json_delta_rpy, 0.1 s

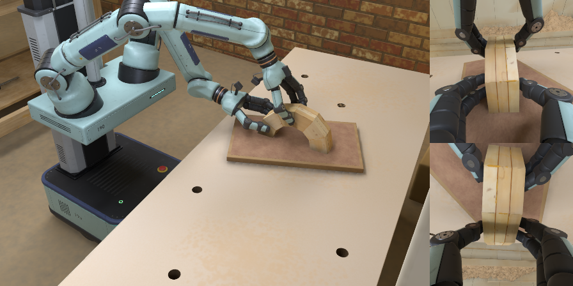R 817 94 122, 52 9 -85, -12 99 3, 55, tips 0 -42 177, 15 36 178, -15 36 178. L 734 85 61, 96 10 -25, 11 -99 0, 55, tips 0 41 177, 15 -36 178, -15 -36 178. Camera 1344 -1070 900, -48 66 -58, 81 58 -1

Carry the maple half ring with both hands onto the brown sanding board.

{"right": {"position": {"x": 0.0, "y": 0.0, "z": 0.3}, "index": {"index_x": 0.0, "index_y": 1.4, "index_z": 0.3}, "middle": {"middle_x": 0.0, "middle_y": 1.4, "middle_z": 0.3}}, "left": {"position": {"x": -1.3, "y": -0.1, "z": 0.8}, "grip": 0.37, "thumb": {"thumb_x": 0.0, "thumb_y": 2.2, "thumb_z": 0.3}}}
